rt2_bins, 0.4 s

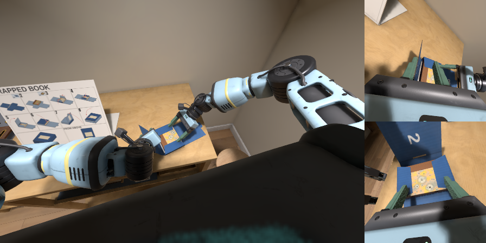R 486 -80 40, -15 74 -65, 98 20 0, 92. L 454 47 129, 80 -4 -60, 21 -92 34, 40. Base. Camera 148 -20 573, 58 -17 -79, -28 -96 0

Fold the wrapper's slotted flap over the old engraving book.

0 128 128 128 128 128 128 41 139 77 133 145 131 128 163 128 128 128
